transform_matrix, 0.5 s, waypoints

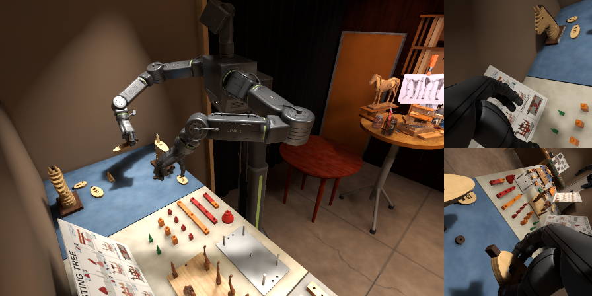R 550 -114 219, 19 8 -98, -41 91 0, 37, tips 13 13 104, 20 61 105, 6 64 105, -8 36 47, -18 35 43. L 404 399 330, 0 0 -100, -98 20 0, 53, tips 12 -7 105, 20 -72 105, 5 -72 105, -8 -33 55, -18 -33 50. Base. Camera 452 1028 789, -29 -81 -51, -94 35 -2
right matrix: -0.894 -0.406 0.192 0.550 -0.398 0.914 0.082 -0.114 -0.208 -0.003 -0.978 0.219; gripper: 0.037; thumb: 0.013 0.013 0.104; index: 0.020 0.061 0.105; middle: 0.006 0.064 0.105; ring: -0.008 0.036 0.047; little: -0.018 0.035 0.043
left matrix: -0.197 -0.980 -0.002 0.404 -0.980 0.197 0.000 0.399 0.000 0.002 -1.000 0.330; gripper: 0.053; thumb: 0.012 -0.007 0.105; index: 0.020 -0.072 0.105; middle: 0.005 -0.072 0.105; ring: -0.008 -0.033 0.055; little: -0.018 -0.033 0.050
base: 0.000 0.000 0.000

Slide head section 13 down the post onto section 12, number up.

right matrix: -0.427 -0.900 0.088 0.450 -0.881 0.436 0.185 -0.135 -0.205 0.001 -0.979 0.251; gripper: 0.022; thumb: 0.014 0.025 0.102; index: 0.019 0.059 0.105; middle: 0.006 0.058 0.104; ring: -0.009 0.035 0.046
left matrix: -0.197 -0.980 -0.002 0.404 -0.980 0.197 0.000 0.399 0.001 0.002 -1.000 0.330; thumb: 0.012 -0.006 0.105; ring: -0.008 -0.034 0.056; little: -0.018 -0.033 0.049
base: 0.000 0.000 0.001
